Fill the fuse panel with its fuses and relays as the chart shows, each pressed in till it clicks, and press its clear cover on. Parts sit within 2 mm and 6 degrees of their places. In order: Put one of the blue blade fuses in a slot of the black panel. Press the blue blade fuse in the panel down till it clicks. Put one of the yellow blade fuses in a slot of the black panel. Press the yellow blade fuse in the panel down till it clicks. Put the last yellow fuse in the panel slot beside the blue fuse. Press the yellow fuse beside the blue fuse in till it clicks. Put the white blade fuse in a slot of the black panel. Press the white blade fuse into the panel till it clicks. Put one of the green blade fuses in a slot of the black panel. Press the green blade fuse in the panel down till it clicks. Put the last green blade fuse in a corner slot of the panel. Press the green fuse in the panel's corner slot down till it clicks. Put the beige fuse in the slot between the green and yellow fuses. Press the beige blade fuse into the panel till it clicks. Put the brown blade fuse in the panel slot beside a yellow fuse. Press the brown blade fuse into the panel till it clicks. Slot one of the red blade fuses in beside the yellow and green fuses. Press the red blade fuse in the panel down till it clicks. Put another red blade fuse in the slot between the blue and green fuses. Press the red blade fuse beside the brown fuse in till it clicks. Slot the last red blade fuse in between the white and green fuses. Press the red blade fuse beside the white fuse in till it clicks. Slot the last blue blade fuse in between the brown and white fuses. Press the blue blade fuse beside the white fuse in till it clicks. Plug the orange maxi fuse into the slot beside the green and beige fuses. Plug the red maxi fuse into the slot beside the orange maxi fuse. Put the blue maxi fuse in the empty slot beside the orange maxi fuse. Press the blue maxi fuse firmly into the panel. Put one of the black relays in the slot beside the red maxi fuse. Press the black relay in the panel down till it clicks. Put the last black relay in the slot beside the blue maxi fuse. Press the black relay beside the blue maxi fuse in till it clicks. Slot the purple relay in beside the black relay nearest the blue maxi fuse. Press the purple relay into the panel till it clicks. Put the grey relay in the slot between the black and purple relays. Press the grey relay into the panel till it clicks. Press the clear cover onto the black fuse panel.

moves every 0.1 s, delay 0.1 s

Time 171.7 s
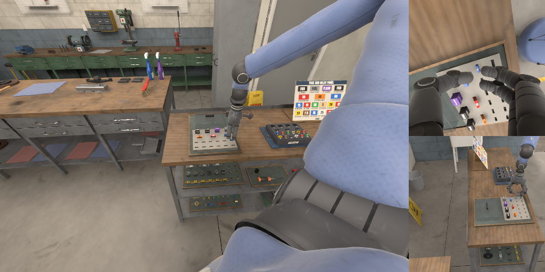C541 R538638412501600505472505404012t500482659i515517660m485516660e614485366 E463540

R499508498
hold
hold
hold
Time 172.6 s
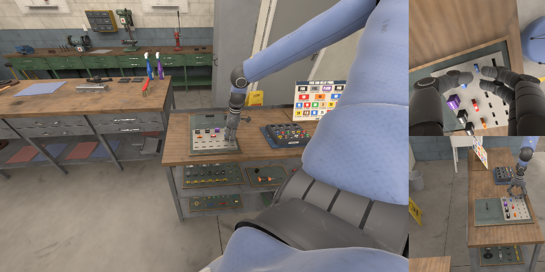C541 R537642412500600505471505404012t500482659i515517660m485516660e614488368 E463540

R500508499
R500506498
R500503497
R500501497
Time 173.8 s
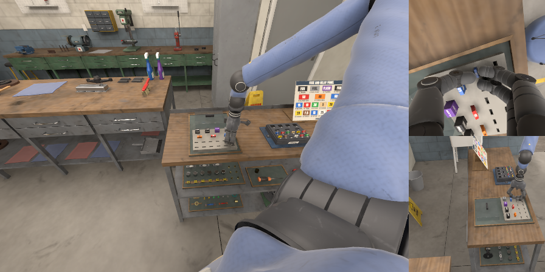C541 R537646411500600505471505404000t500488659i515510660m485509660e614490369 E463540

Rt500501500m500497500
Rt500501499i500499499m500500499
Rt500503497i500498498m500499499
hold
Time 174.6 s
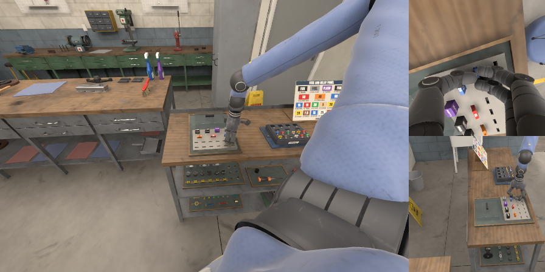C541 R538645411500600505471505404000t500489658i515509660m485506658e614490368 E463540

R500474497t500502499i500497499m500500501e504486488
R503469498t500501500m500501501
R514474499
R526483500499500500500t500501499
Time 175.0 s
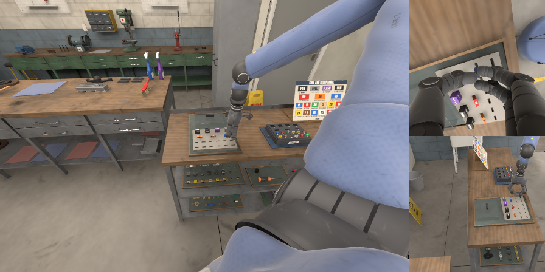C541 R540634411499600506472505404000t500489659i515509661m485506659e618483362 E463540

R539491500498500501500
R548496501498500501500e528503476
R552498500498500500500
R552498500
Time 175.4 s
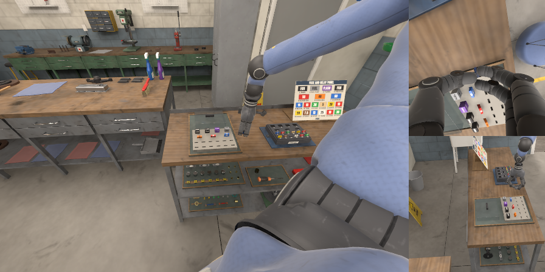C541 R559632412498600503472502404000t500489659i515509660m485506659e630483350 E463540

R553498500499501500500t500502499
R554498500498501500500
R554498501498501500500e509493481
R554498500498500500500
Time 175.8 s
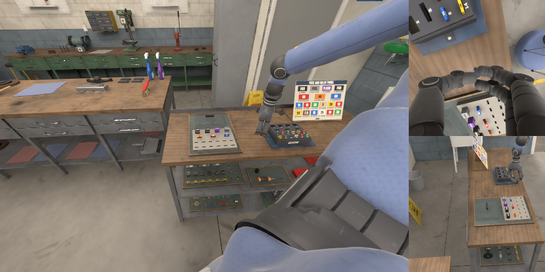C541 R582632413496600500471499404000t500489659i515509660m485506659e637481339 E463540

R553498500498500500500
R553498500
R553498501499501500500
R552499500498501500500
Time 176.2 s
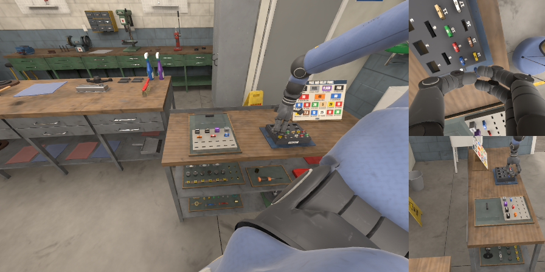C541 R603632414495600498471497405000t500489659i515509660m485506659e640478333 E463540

R545500500
R536501500499500500500
R523506499
R511511499
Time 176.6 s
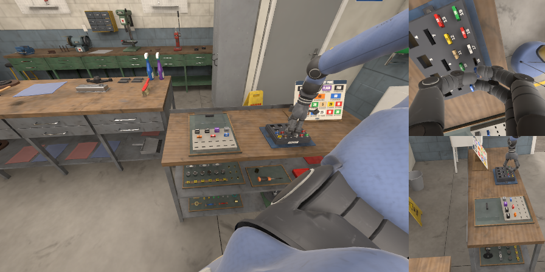C541 R622634415494600495470494405000t500489659i515509660m485506659e642478330 E463540

R503508499
hold
hold
hold
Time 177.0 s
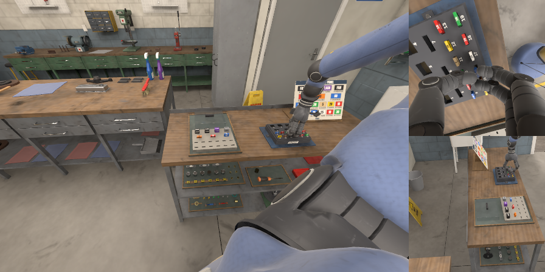C541 R623636415495600495470494405000t500489659i515509660m485506659e642479331 E463540

hold
hold
hold
R499499499
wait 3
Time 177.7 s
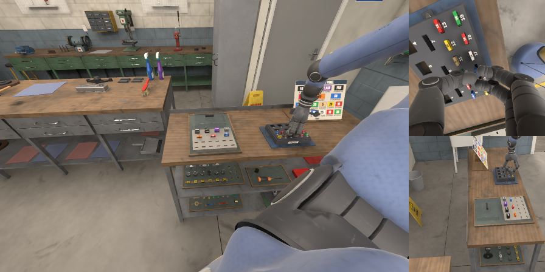C541 R622636415495600495470494405000t500489659i515509660m485506659e642480331 E463540

Ri500496498m500499500
Rt500503498m500499499
hold
Ri500495497
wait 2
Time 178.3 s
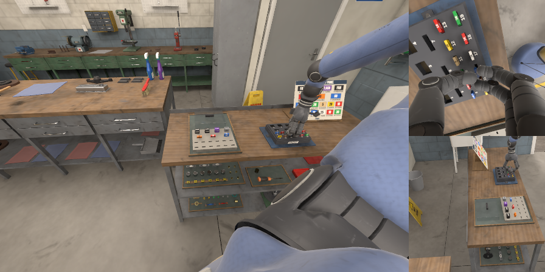C541 R622636415495600496470494405000t500489659i515509660m485505658e642480331 E463540

R500498498500501499500
R501499497501502499500
R501501498
R501502498
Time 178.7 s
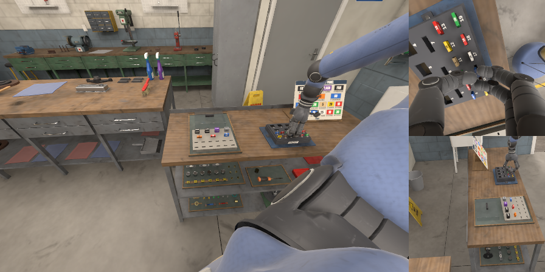C541 R623636415496600496468495405000t500489659i515509660m485505658e642479331 E463540

R500502499
R499501499
R499501498
R500501498
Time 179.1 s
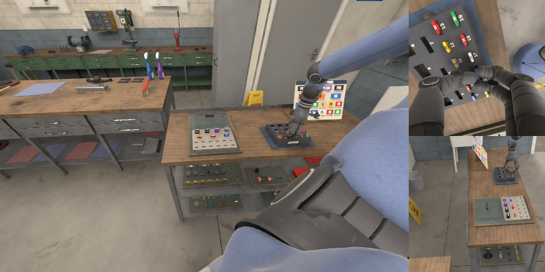C541 R623638415496600496468495405000t500489659i515509660m485505658e643480331 E463540

hold
Rt500504498m500499500
Rt500505498i500494497
Ri500493496m500498499
Ri500495497
Rt500501499i500498499m500500499
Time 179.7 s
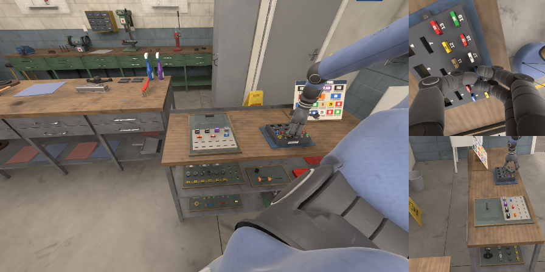C541 R623638415496600496468495405000t500489659i515509660m485504658e643481331 E463540

Rt500499500i500501500m500502500
Rt500497500i500502500m500503501
Rt500496500i500504500m500505501
Rt500495500i500505500m500505501
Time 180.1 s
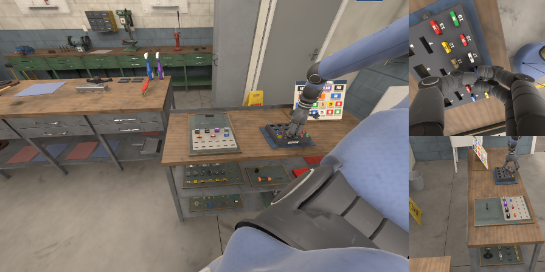C541 R623638415496600496468495405000t500487659i515510660m485506658e643481331 E463540

Rt500496500i500506500m500509501
Rt500497500
hold
hold
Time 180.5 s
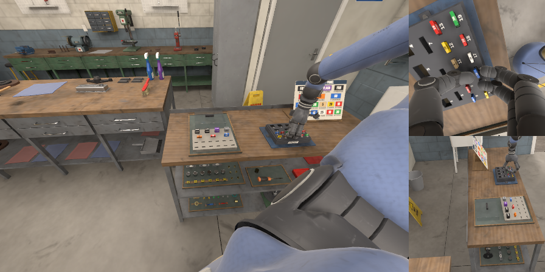C541 R623638415496600496468495405009t500483659i515516660m485514659e643481331 E463540

hold
hold
R500493499
R500488498
R499488496499499499500
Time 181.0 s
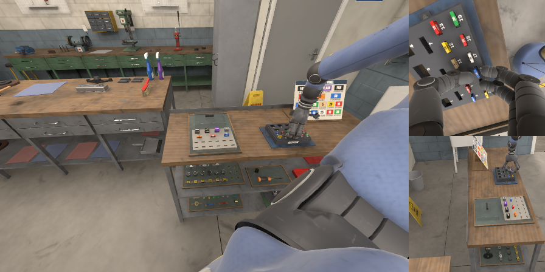C541 R623638415496600496468495405011t500482658i515517660m485516660e643480331 E463540

R499493494497498497500
R500496490497497496500
R501497486497497497500
R501499489
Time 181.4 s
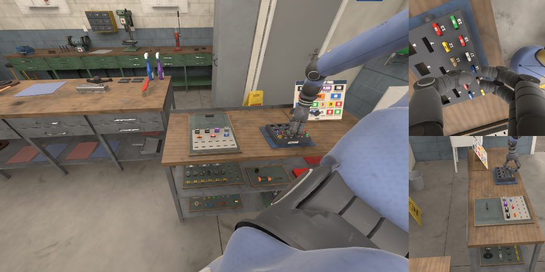C541 R623635412500600493471493404011t500482658i515517660m485516660e639476331 E463540

R500502494
R499504498
R499504500
R500503500m500501501
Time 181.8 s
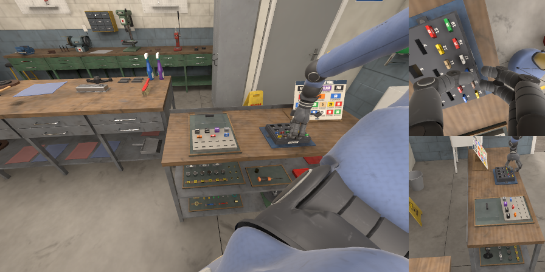C541 R623636410500600492472492404011t500482658i515517660m485516660e640477332 E463540

R500503499
R499505499
R499506499t500498503
R500507499t500497504
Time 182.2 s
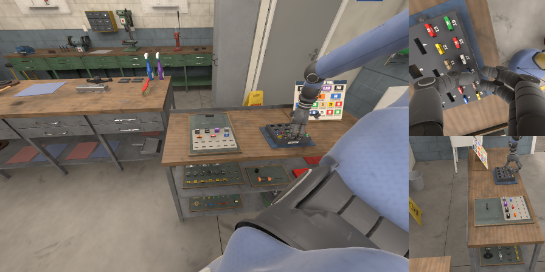C541 R623637411501600492472493404009t500485656i515517660m485516660e640478333 E463540

R500508498t500495505
R500509498t500494506
R500511497
R500513497499500500500t500492508e500510511
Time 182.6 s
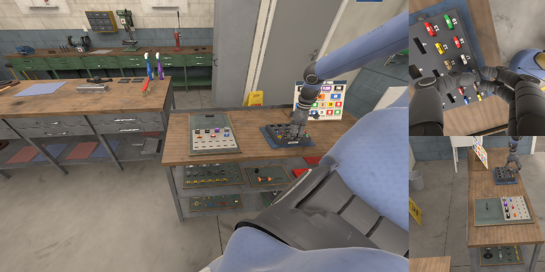C540 R623638411501600493472493404008t500486654i515517660m485516660e641479334 E463540

R500515497t500491509
R499512497t500490510
Rt500489511
Rt500488512
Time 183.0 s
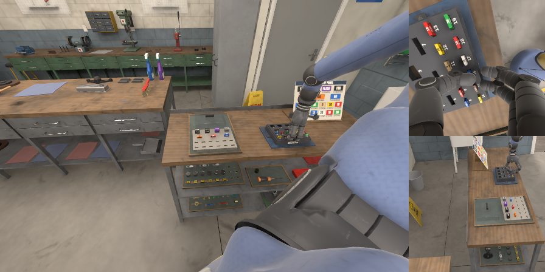C540 R624640412501600494472494404007t500487654i515517660m485516660e640479335 E463540

Rt500486512
R499510496t500485513
R499503496t500484514
R497494497t500483514
R487485499499499500500t500484512
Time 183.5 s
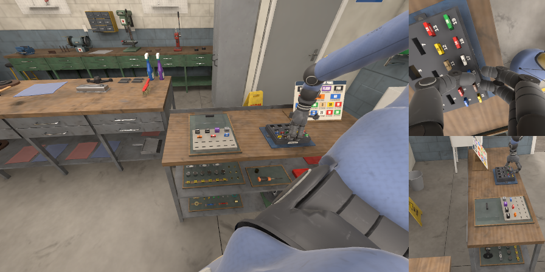C540 R623638411501600493472494404010t500484658i515517660m485516660e640478334 E463540

R475481500500498500500t500484508i500502500m500502500
R461485500502497500500t500494501
R452492500503496500500t500507493
R448497501504496500500t500511492
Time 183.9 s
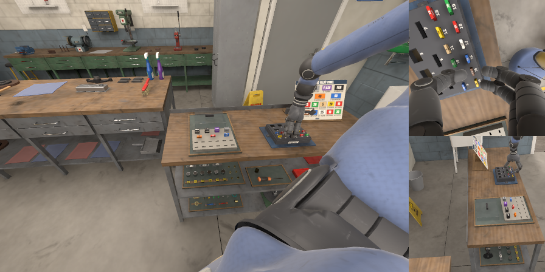C541 R611633411502600495475496403027t500468667i515518660m485518660e637475333 E463540

R446499502504496500500t500510493
R445499502504495501500t500505496
R446499501504495501500e493509519
R445499501504495501500
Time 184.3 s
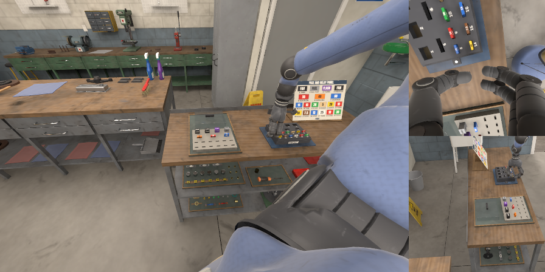C541 R587632412502600501482502402016t500479659i515519660m485518660e634478340 E463540

R445499502504495501500
R445499502504496501500
R446498501505496500500e484509526
R445499501505495500500e479507528
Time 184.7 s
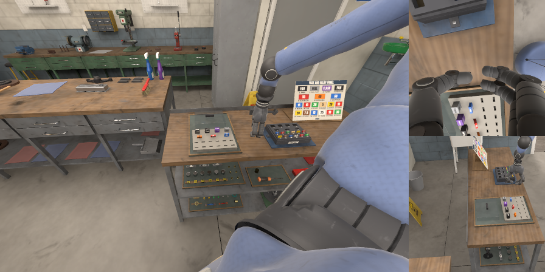C541 R564633413502600507488507401016t500480659i515519660m485518660e628481351 E463540

R445499501504495501500e475505528
R445499501504495501500
R446498502504495501500
R446498502504496501500
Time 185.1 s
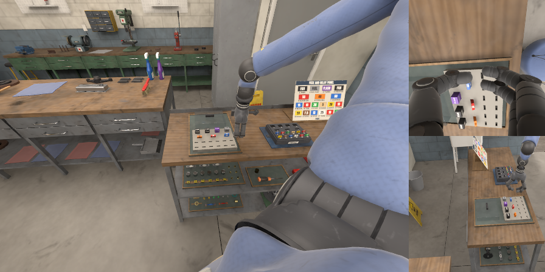C541 R543633414501599513495513401016t500480659i515519660m485518660e617481360 E463540

R446498502505496501500
R445499501505495501500
R446499501504495501500e453494520
R446498502504495501500e455497519
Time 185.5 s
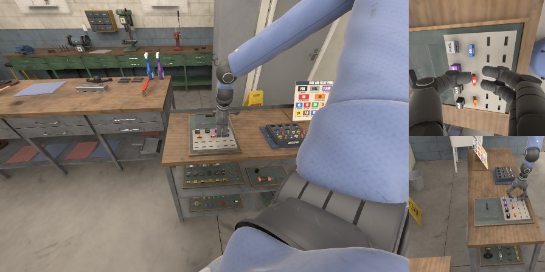C541 R516633415500598520502520402016t500480659i515519660m485518660e591477372 E463540

R448499502504495501500e467511521
R456504501504496501500e478521523
R467510501503497501500e487528523
R481514500502498501500e493524518
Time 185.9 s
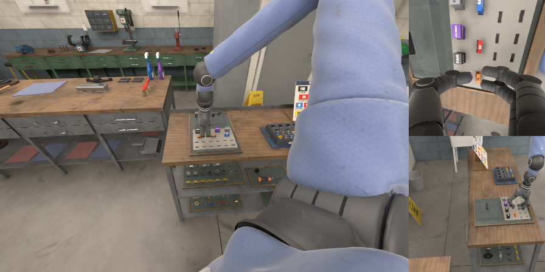C541 R496634416499597525508525404016t500480659i515519660m485518660e578482381 E463540

R492515499e496517512
R497508499
hold
hold
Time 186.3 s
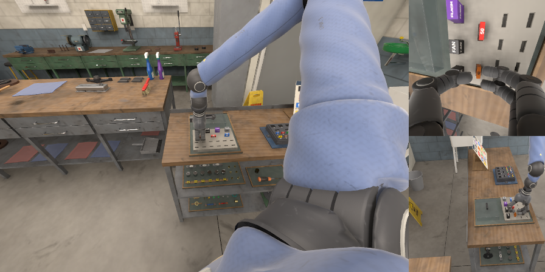C541 R492640416498596526509526404016t500480659i515519660m485518660e576486384 E463540

hold
hold
hold
R501501497
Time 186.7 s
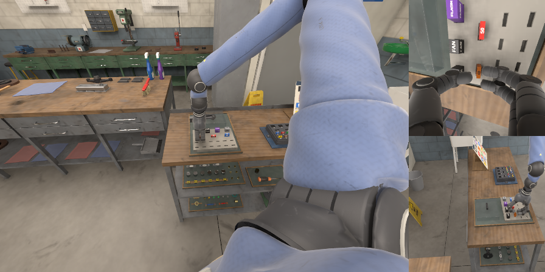C541 R492640416498596526509526404016t500480659i515519660m485518660e576486384 E463540

R502503496
R502505497
R500506498
R499505499
